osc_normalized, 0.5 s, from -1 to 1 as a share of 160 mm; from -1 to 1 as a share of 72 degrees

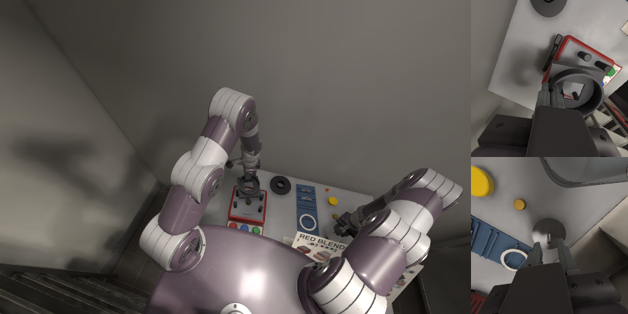R 360 -398 81, 2 -1 -100, -63 -78 -1, 32. L 439 80 238, 1 0 -100, -93 -36 -1, 6. Base. Camera 14 18 972, 57 16 -81, 28 -96 0

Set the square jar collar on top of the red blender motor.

[0.000, 0.000, 0.000, 0.000, 0.000, 0.000, 0.32, -0.189, -0.148, -0.104, -0.001, -0.005, -0.185, 1.00, 0.000, 0.000, 0.000]
